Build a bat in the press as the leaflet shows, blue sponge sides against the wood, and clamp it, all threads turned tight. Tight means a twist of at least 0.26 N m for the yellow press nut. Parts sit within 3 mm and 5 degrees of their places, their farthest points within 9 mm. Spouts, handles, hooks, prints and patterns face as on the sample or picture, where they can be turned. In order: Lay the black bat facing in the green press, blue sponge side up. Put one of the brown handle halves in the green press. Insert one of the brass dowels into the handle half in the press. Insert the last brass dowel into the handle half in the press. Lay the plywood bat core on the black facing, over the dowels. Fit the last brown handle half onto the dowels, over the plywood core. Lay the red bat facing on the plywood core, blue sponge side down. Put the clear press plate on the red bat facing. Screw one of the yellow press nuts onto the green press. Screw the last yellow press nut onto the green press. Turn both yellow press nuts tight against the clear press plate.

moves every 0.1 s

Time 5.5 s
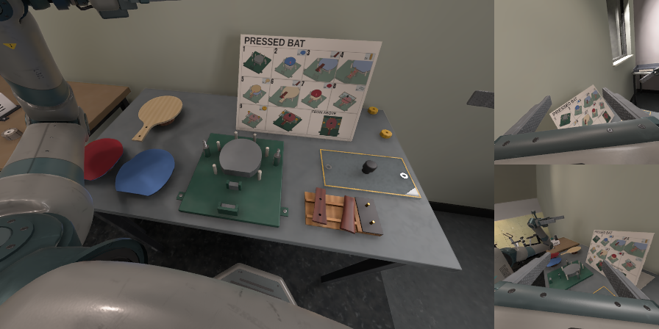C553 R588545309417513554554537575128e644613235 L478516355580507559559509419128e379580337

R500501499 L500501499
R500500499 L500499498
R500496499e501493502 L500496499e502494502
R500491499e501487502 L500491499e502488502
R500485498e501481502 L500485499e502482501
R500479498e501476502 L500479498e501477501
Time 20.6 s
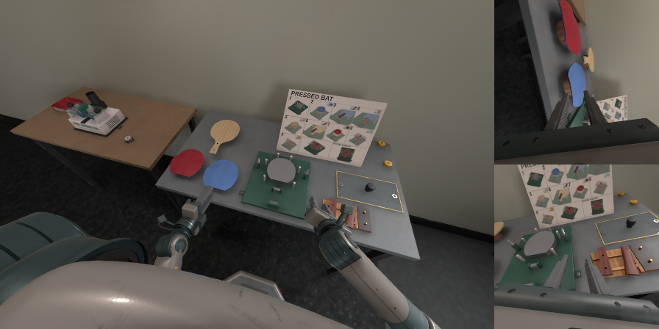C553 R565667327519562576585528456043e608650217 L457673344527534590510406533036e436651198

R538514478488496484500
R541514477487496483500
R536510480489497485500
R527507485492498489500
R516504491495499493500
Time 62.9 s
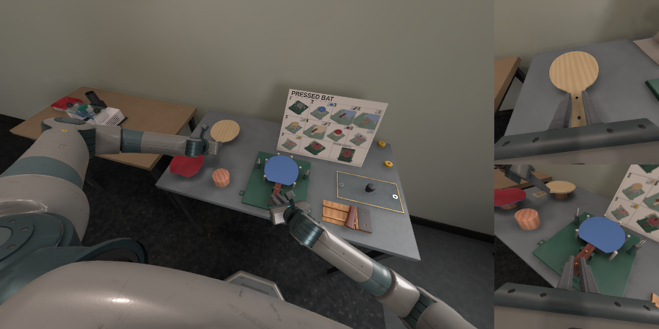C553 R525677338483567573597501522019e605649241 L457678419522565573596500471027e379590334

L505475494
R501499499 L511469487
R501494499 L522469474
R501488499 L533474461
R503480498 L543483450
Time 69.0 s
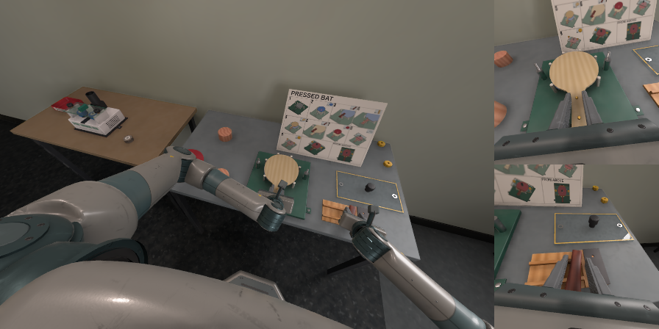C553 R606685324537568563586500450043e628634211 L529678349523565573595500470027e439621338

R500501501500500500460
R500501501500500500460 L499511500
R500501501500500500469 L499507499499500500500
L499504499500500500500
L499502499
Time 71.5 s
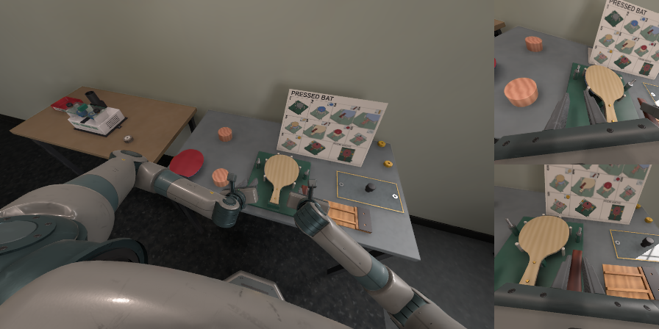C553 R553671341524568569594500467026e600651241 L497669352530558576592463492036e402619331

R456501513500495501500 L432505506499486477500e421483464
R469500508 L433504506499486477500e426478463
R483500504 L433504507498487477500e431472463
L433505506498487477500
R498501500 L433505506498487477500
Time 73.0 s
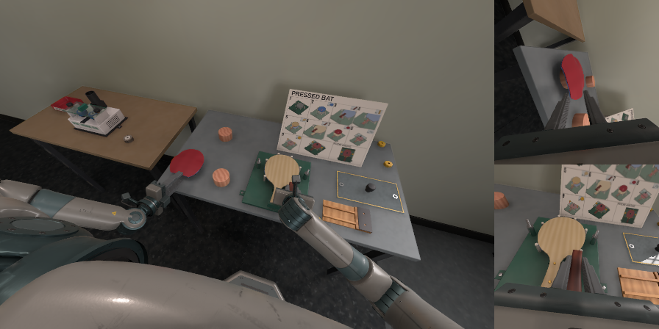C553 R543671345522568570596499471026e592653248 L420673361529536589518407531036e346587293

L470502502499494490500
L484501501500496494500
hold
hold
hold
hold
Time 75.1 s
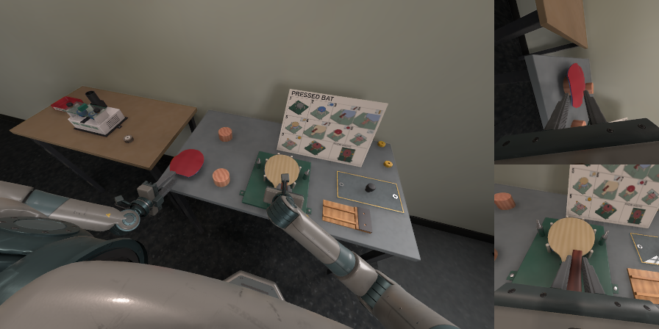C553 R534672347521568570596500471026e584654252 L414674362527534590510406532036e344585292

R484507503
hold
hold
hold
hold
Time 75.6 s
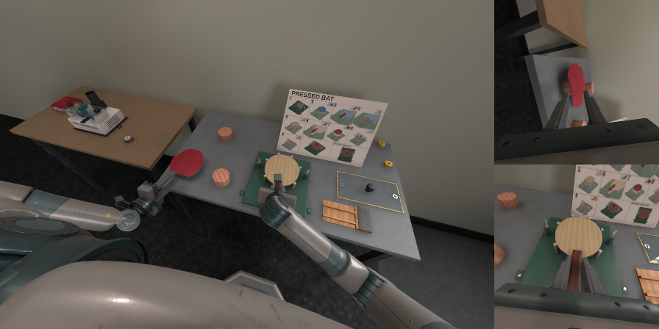C553 R529674348521568570596501471026e581655253 L414674362527534590510406532036e344585292

R501502499 L501505501
R501503498 L501511505
R501504498 L503520512
R501506498 L505525519
R500508499499500500500 L507521524499500500500
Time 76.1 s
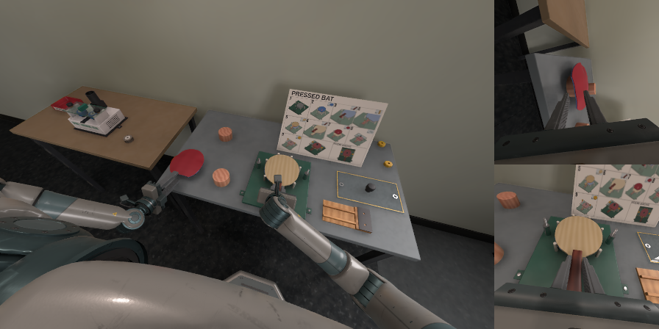C553 R529675348521568570596501471026e581655253 L415679366527534590510406532036e346589293

R500511499 L508514526
R501513499498500500500 L507504522
R501515499497500500500 L507497517
R501515499 L504491511
L502488506
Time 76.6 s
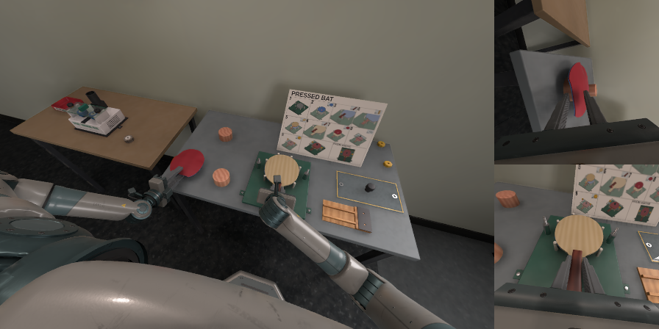C553 R529676349521568570596500471026e581655253 L417680375527534590510406533036e349592297

R501511499498500500500
R501507499 L501495501500500500464
R501504499499500500500 L501498500
R501501499
hold
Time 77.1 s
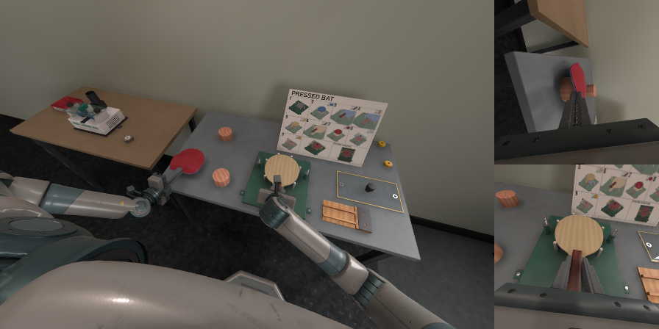C553 R529676348521568570596500471026e581655253 L417678375527535590510406533003e348590296

R501501499500500499500
hold
hold
R501501499500500500500
hold
R501501499500500500514 L501497500
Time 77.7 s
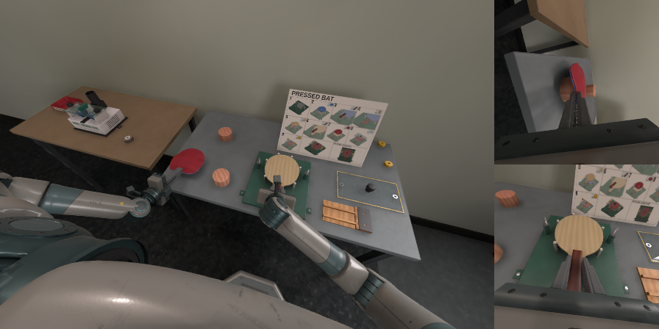C553 R529676348521568570596500471026e581655252 L417678374527534590510406533003e348590296

L501491501
L502479504
L503464508
R500497499 L505449512
R500491499e496500504 L506437514
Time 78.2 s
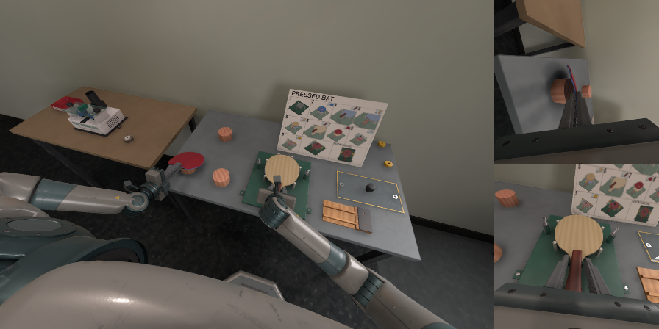C553 R529676348521568570596500471040e581655252 L418669377527535590510406533003e346584295

R502483499 L507435514
R505476498 L510439512501501500500
R516474498 L518451509
R530478497501499500500 L531463505
R547486496 L546475501e511512518
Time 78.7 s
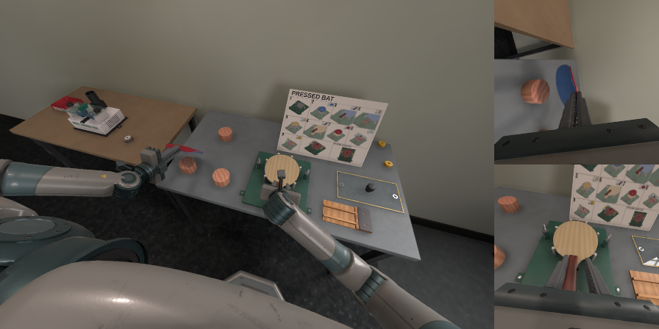C553 R533667348521568570596500471040e583654254 L423647382528535590510406533003e343574293

R561494494 L561485497
R570500494501499500513 L570493494
R573503493502498499500 L574498492
R574505493e562477464 L575500492
R574504493502498499500e560474462 L576501491
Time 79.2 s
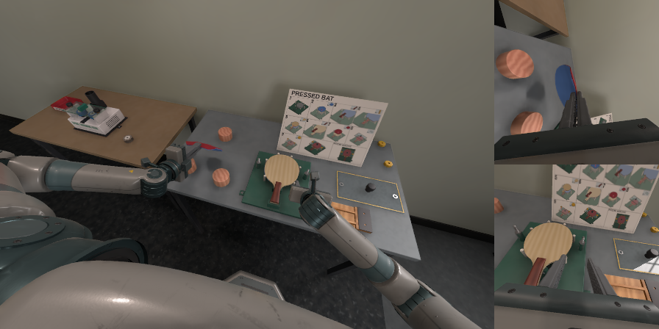C553 R558666346520567572596500473053e606647244 L448643380528534590510406533003e352588306

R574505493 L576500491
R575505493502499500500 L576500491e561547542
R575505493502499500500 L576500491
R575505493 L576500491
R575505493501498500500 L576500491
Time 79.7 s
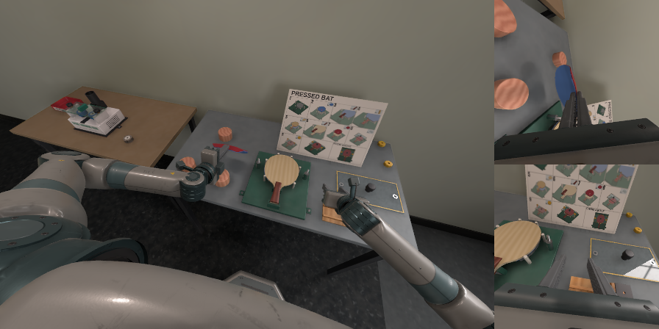C553 R587668343519565573597500475053e627635228 L477643377528534590510406533003e375608321

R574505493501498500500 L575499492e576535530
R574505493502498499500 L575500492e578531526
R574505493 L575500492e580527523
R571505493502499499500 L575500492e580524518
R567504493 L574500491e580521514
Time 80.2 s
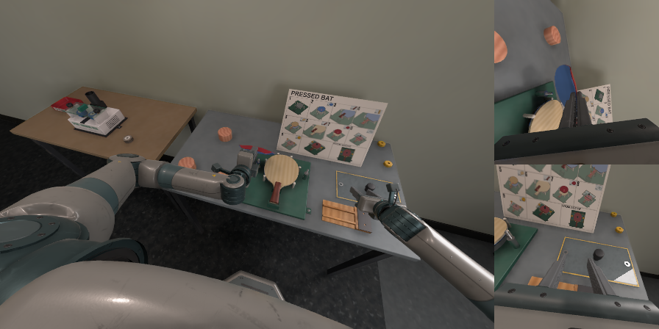C553 R616670341518564575597500477053e642618215 L507643375527534590510406533003e405621330

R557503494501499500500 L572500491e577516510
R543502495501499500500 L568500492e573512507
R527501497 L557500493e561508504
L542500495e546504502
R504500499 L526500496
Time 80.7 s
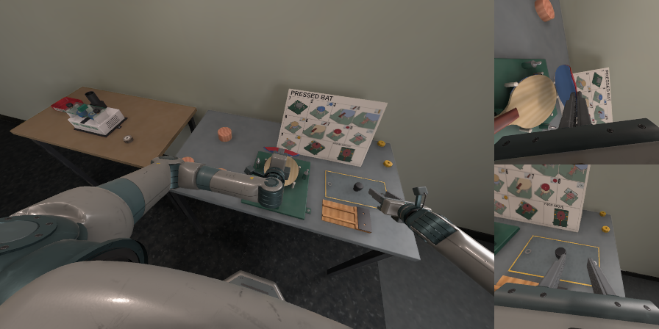C553 R632671340516563576598500478053e647609210 L532643372527534590510406533003e431627333

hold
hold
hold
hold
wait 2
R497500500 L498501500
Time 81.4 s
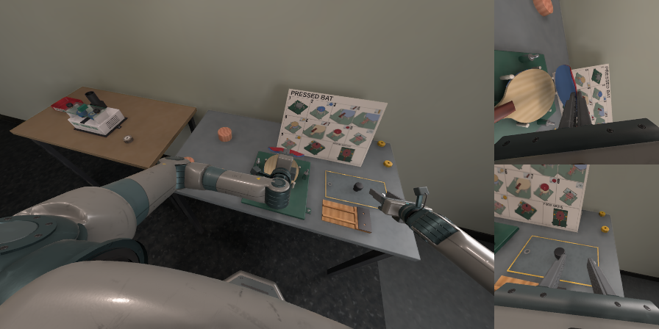C553 R633671340517563576598500478053e647609210 L536643371528534590510406533003e435627333

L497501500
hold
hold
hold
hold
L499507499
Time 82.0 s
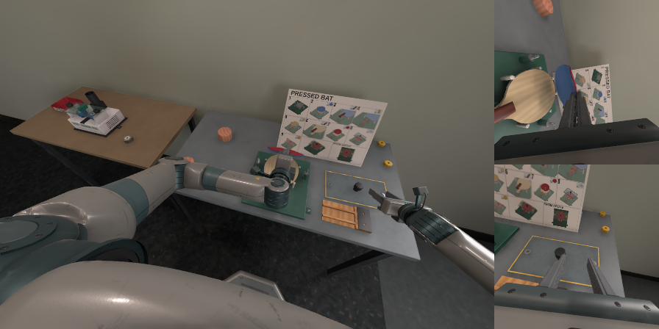C553 R632671340517563576598500478053e647609210 L535643372528534590510406533003e435627333

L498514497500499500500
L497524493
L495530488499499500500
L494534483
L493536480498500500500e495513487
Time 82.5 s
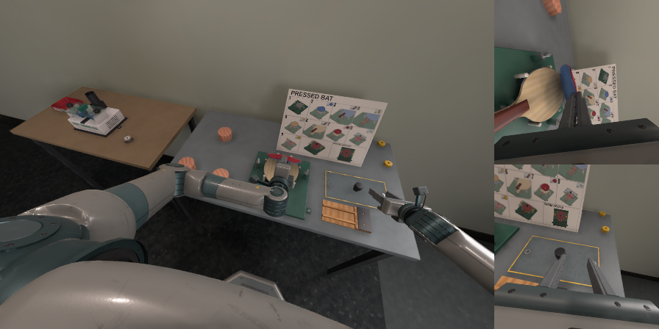C553 R632671340517563576598500478053e647609210 L534653368527535590510406534003e434631329

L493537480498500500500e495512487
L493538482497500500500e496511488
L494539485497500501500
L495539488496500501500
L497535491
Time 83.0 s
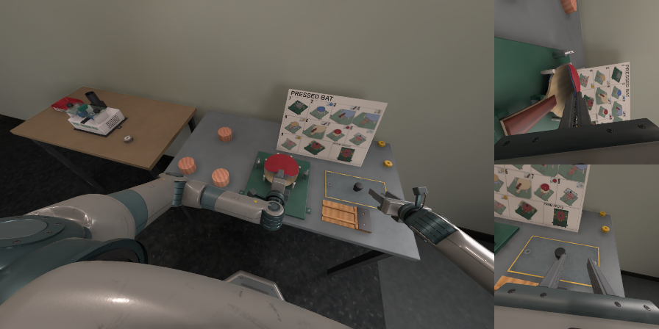C553 R632671340517563576598500478053e647609210 L532668362526539588511408537003e432637323

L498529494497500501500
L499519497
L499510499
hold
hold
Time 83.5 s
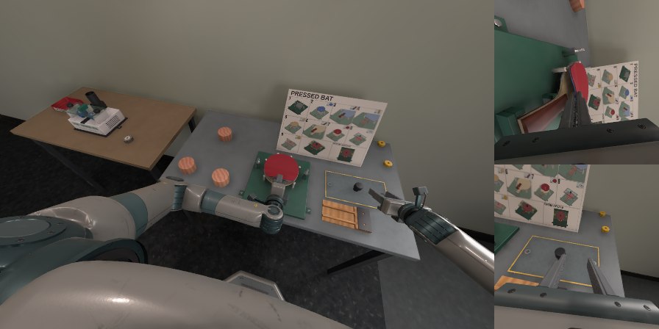C553 R632671340517563576598500478053e647609210 L532674361526541587511409539003e432639321

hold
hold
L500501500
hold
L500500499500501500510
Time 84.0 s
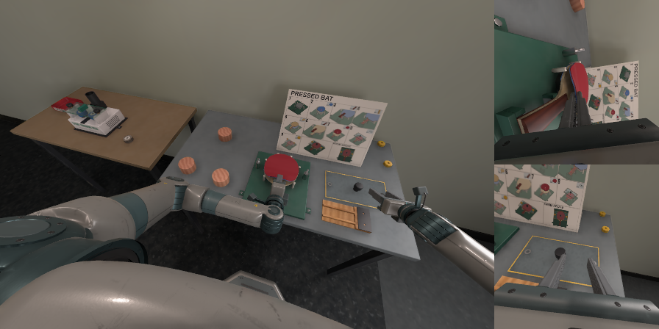C553 R632671340517563576598500478053e647609210 L532674361526541587511409539006e432639321

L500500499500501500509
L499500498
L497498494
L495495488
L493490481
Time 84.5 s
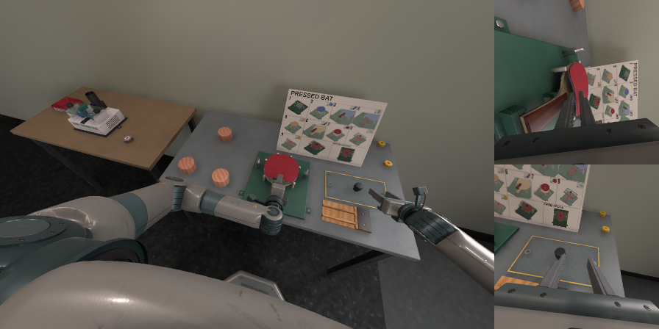C553 R632671340517563576598500478053e647609210 L532673359527541587512409539012e432639320

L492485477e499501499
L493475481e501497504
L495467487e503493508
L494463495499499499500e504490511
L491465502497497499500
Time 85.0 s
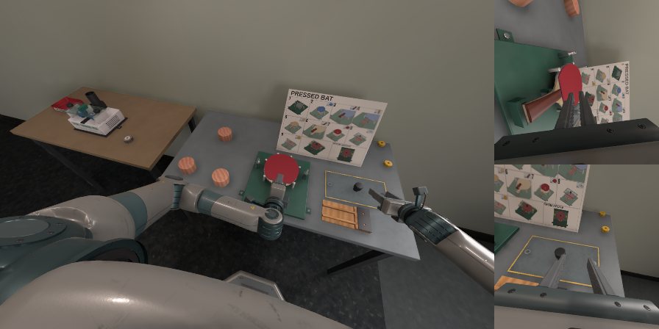C553 R632671340517563576598500478053e647609210 L530662353526542587511409540012e431638321

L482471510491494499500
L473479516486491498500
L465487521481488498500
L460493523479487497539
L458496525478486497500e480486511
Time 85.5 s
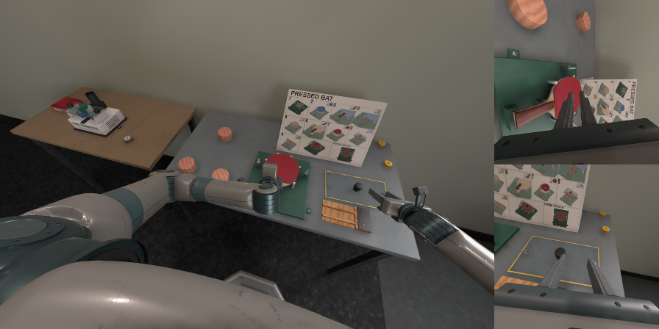C553 R632671340517563576598500478053e647609210 L519655360517559579503420559030e427634325

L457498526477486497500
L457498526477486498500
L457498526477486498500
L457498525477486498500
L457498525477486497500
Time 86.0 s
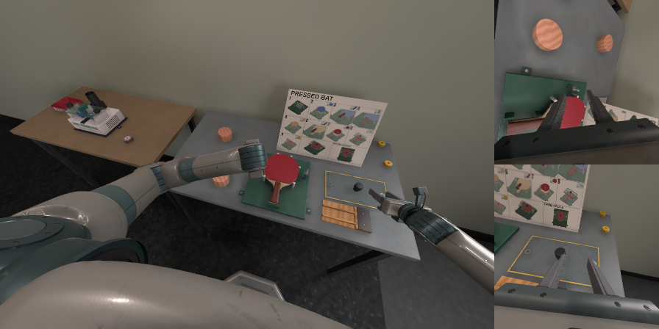C553 R632671340517563576598500478053e647609210 L502654371506581559487442581051e419629329

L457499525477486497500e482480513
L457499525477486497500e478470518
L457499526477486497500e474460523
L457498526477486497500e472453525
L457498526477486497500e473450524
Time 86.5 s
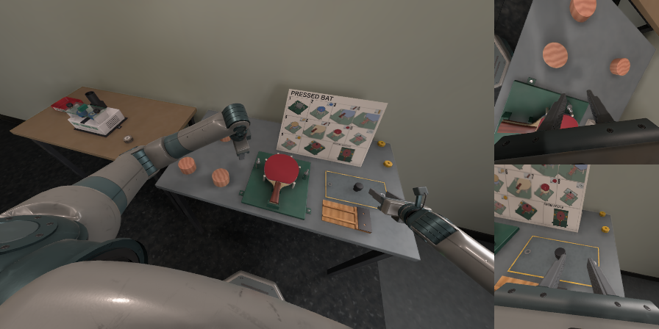C553 R632671340517563576598500478053e647609210 L486653381500595531469470590051e410618335

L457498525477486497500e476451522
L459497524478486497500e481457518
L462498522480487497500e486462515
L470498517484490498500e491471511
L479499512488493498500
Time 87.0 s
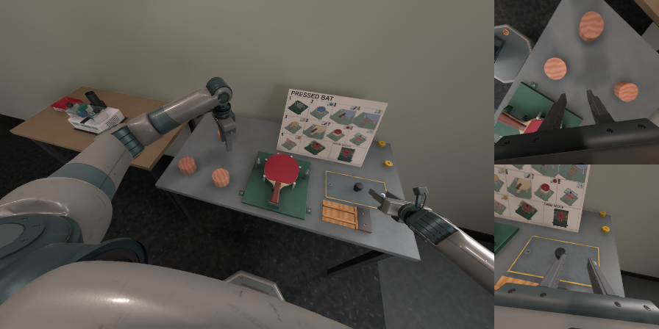C553 R632671339517563576598500478053e647609210 L472653390500600504453497588051e402602341

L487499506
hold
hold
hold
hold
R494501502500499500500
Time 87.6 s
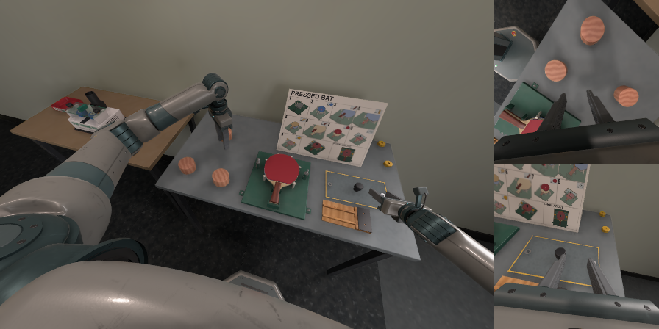C553 R632671340517563576598500478053e647609210 L470652392501600500451501587051e401600342

R487503505500498500500
R476507512500497500500
R468511518500496500500
R469516522500496500500
R477519523
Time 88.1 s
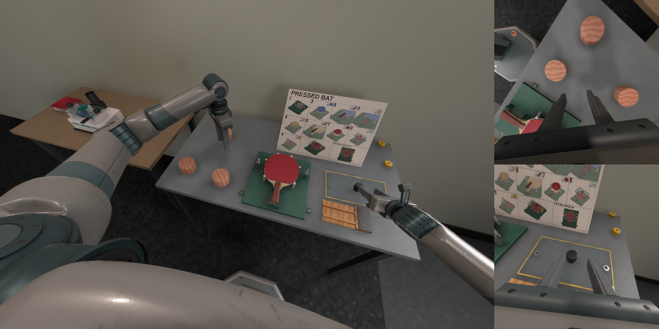C553 R623675345513563576598500482053e644615215 L470652392501600500451501587051e401600342

R489521524500498499500
R497522523
R501519521e489514520
R502516517e491511516
Re494507511
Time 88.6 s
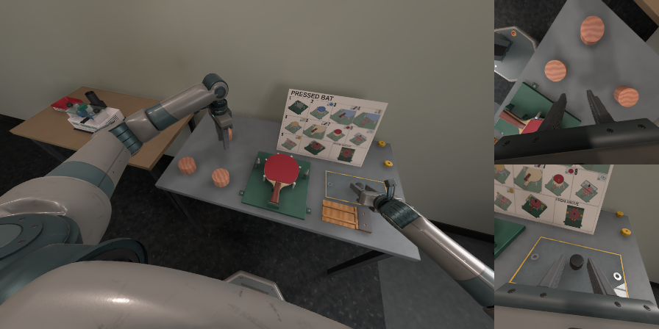C553 R622682354513563576599500484053e639621223 L470652391501600500451501587051e401600342

R500505505
hold
hold
hold
R500500499500500500460
R500501499500500500460
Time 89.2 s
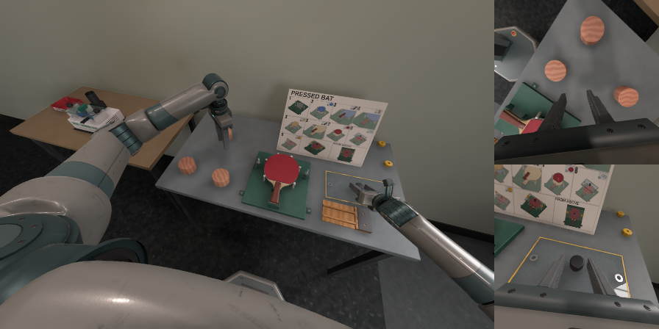C553 R622683355513563576599500484051e639622224 L470652391501600500451501587051e401600342

R500501499500500500460
R499501499500500500490
R499501499500500500490
R499501499500500500490
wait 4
R499494499
R499486499
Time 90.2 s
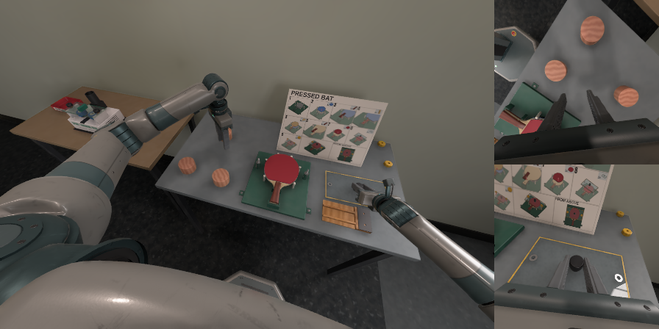C553 R622683354513563576599500484033e639622224 L470652391501600500451501587051e401600342

R499470500
R498452501
R492440501
R486437502501500500500
R479446504e505489514
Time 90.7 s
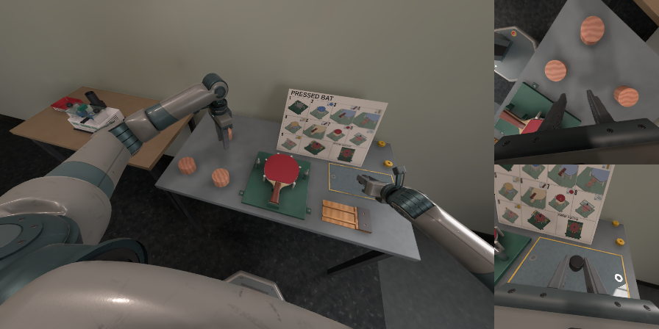C553 R620665355513564576599500483033e644615225 L469652391501600500451501587051e401600342

R472460506
R462477509
R452490512
R441497515
R433500517501501500500
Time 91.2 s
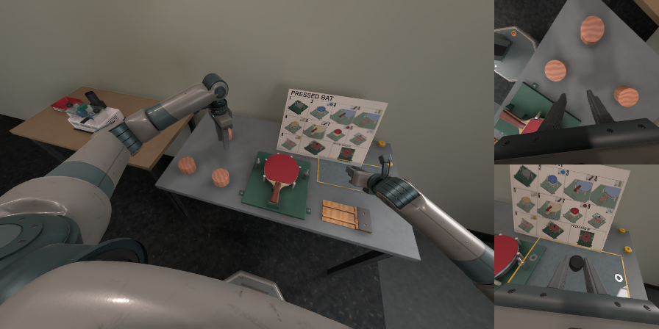C553 R604658359513564576599499483033e639619234 L469652391501600500451501587051e401600342

R429501518
R427501518e455534545
R427501518e452531544
R428501518
R428502517501500501500
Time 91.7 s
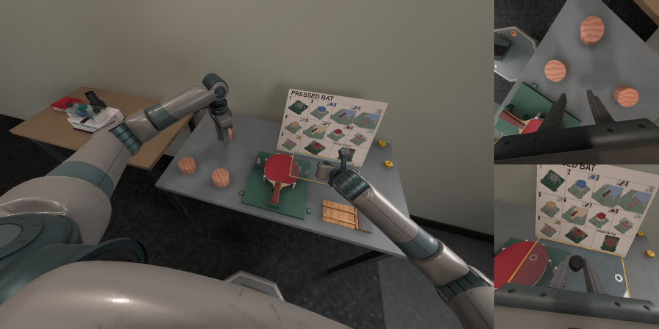C553 R576659367515564576598499482033e622632250 L470652391501600500451501587051e401600341

R428502517
R427502517
R428501518
R432501517e443512536
R439501514e447509531
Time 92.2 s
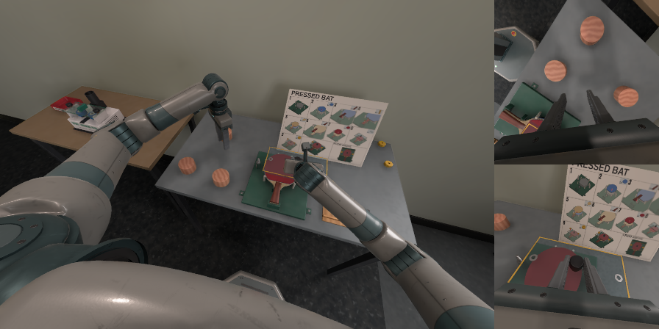C553 R549660375515563576598500481033e601639266 L470652391501600500451501587051e401600341

R452500510
R466500506
R481499503501500501500 L501500498
hold
hold
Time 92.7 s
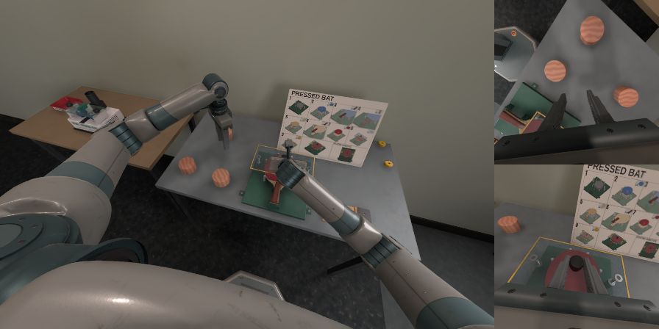C553 R538660377514563576598500481033e590641272 L470652391501600500451501587051e401600341

hold
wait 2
R500499498501500499500
R501500499
R502501499
R502502499
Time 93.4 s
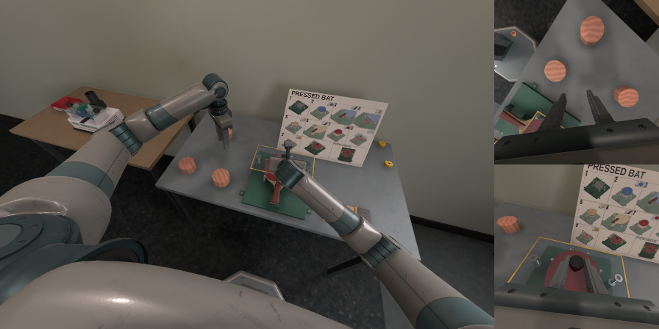C553 R538661378515563576598500481033e589641272 L470652391501600500451501587051e401600341

R502503499
R501505498
R500508498
R500511498
R500513498
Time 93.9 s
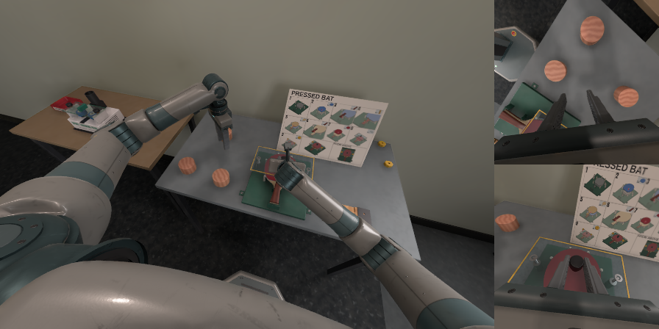C553 R538664378515563576598500481033e589642271 L470652391501600500451501587051e401600341

R501514498
R501514498
R501511498
hold
hold
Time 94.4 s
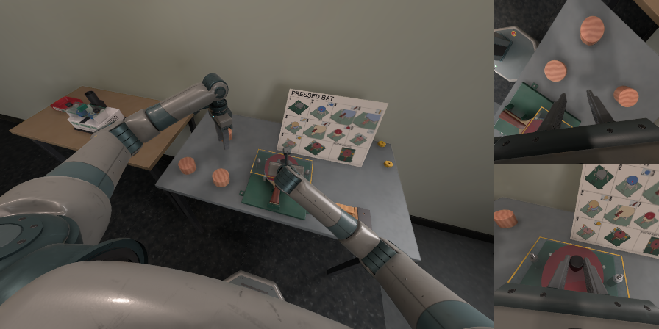C553 R538669378515563576598500481033e589643269 L470652391501600500451501587051e401600341

hold
R500501499500501500514
hold
hold
hold
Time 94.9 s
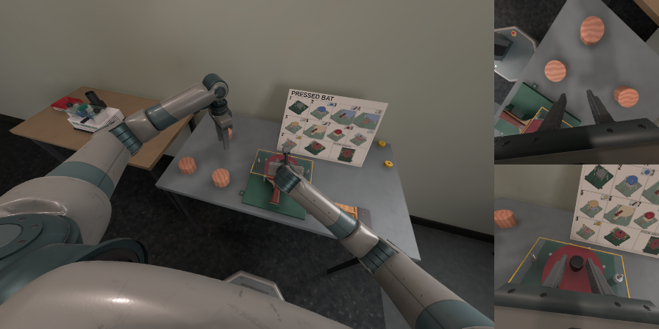C553 R538669378515563576598499481047e589643270 L470652391501600500451501587051e402600342

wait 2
R501500499
R501494498
R501487499
R501475499
R503468499
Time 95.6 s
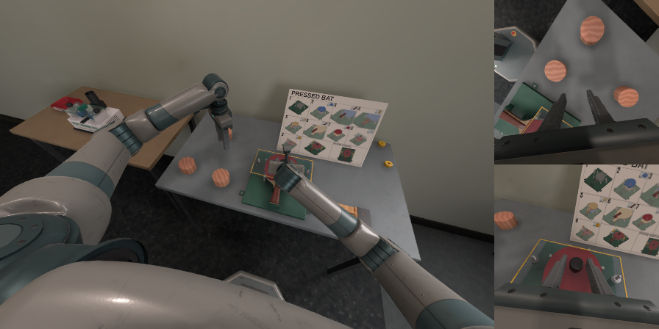C553 R538666378515563576598499480047e589642271 L470652391501600500451501587051e402600342

R510468498
R522474498498502501500
R540485497496503501500
R556494496495505502504e531489494
R567502496494506502500e537489487
